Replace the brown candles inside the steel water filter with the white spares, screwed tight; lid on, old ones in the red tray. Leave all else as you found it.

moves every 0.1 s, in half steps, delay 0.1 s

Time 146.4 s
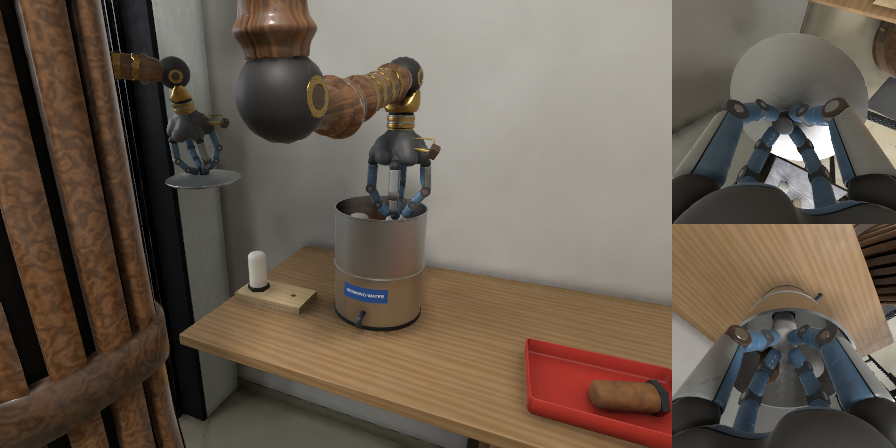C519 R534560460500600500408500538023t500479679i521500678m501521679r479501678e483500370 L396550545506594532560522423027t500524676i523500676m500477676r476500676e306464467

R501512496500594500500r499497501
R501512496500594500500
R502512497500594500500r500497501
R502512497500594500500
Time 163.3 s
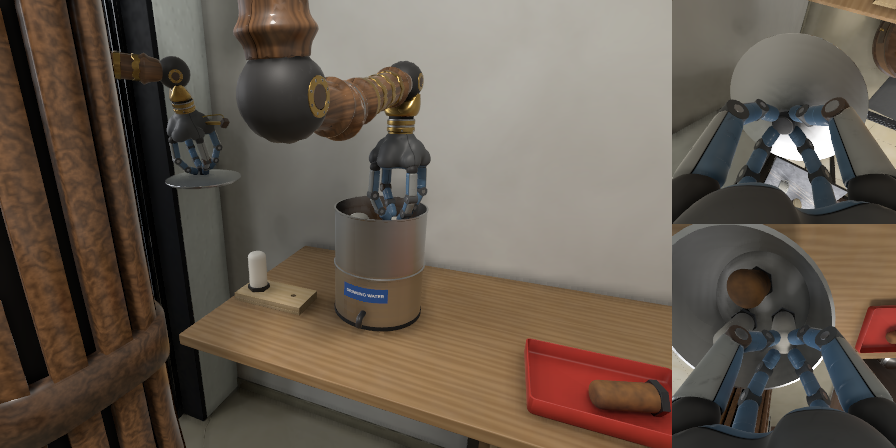C519 R534562461500600500523500403023t500479679i521500679m500522679r477501680e483500370 L396550545506594532560522423027t500524676i523500676m500477676r476500676e306464467

R502512494500588500500r504498498
R502512494500556500500m502497499r504498498
Ri499503500
Rr505498498
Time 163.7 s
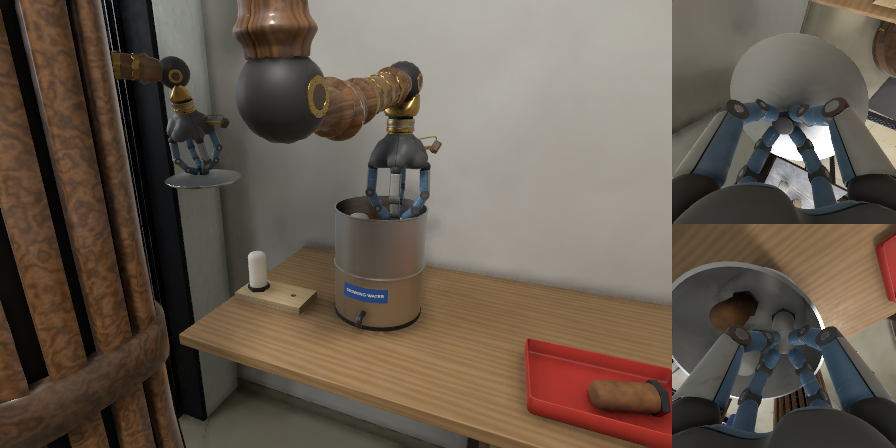C519 R534562460501600500473500404023t500479679i521501679m500522679r477500679e483500370 L396550545506594532560522423027t500524676i523500676m500477676r476500676e306464467

Rt500499500
R501510496i499502500m502497499
R501498496
R501488496502496501500m502496500r506499498
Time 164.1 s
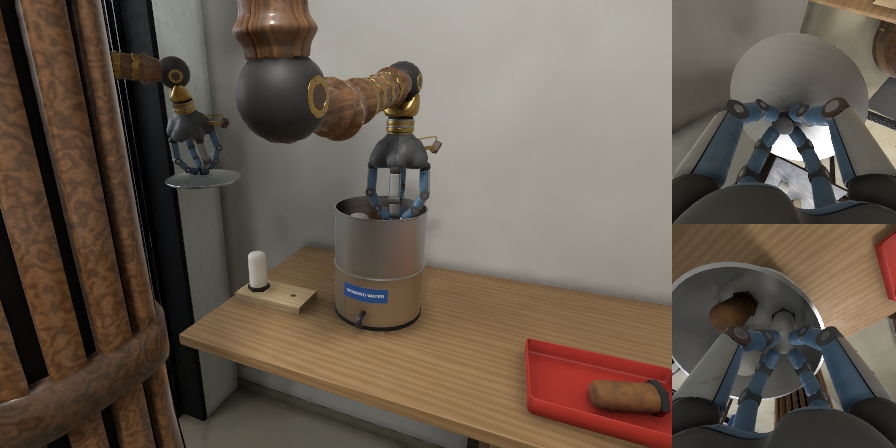C519 R534562460501600500473500404023t500478679i522501679m501522679r478500679e483500370 L396550545506594532560522423027t500524676i523500676m500477676r476500676e306464467

R501488496502462501500i499500499m500499500
R501494496500426500500i500498499m499501500r499501500
R501498496500410500500i501498500m498502500r496501501
R501498496500408500500
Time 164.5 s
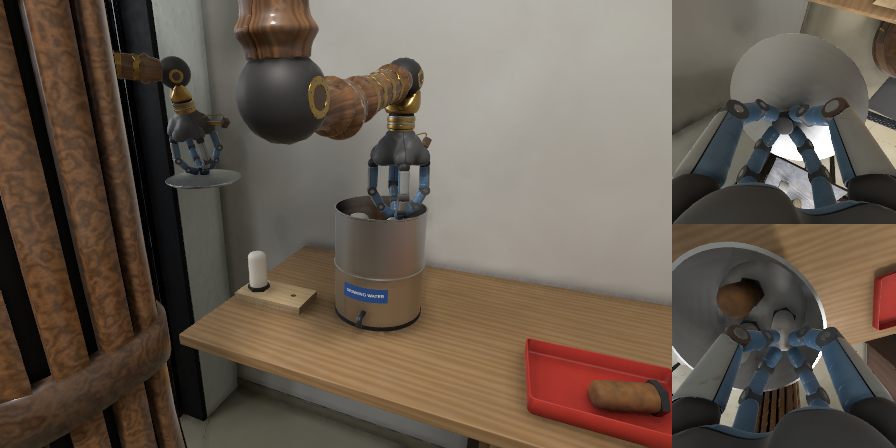C519 R534561460500600500511500401021t500478679i520501678m501520678r482499678e483500369 L397550545506595532560522423027t500524676i523500676m500477676r476500676e306464467

R501498498500408500500
R501500498500408500500
R501500498500408500500
R501500496500408500500
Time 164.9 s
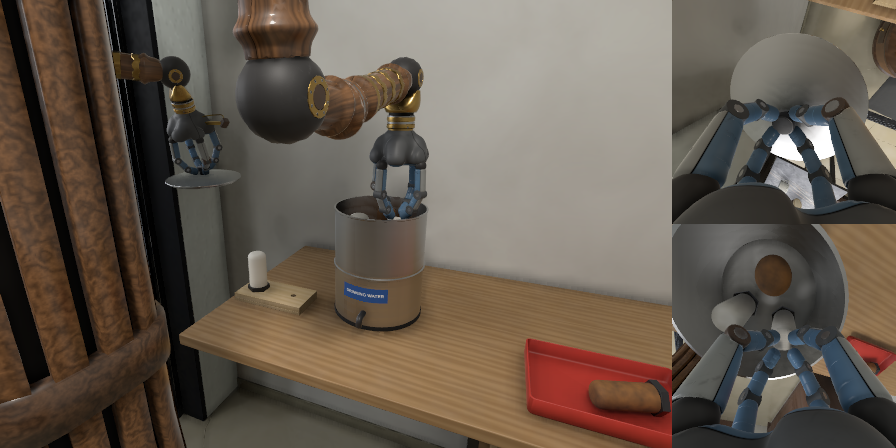C519 R534561460500600500580500440023t500478679i521501679m500521679r479500678e483500369 L396550545506595532560522423027t500524676i523500676m500477676r476500676e306464467

R501500496500408500500
R499500497499406502500
R501500498499406502500
R501498498500408500500
